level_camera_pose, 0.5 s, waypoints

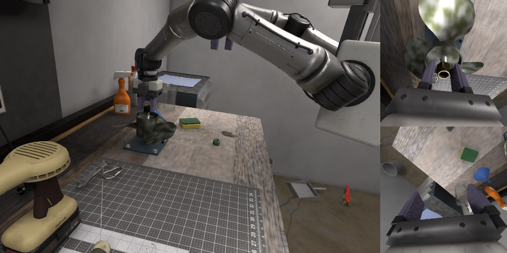R 156 59 1157, 0 100 0, -72 0 -69, 94. L -135 277 822, 0 100 0, 97 0 -24, 36. Camera 438, 4 38 92, 100 -9 0
R539515539500600500428500431094 L466569455500600500597500476036

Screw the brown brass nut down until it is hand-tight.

L466569455501600500600499505021
